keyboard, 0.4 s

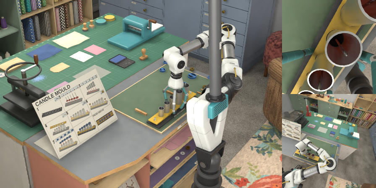R 191 1378 1948, 0 100 0, 77 0 -63, 68, tips 0 -44 199, 32 21 199, -33 21 199. Base. Camera 2275, 0 55 83, 100 -1 0

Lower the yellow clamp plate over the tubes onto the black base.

> f1 w1 z11 thumb 0 -11 1 index 12 7 1 middle -12 6 1
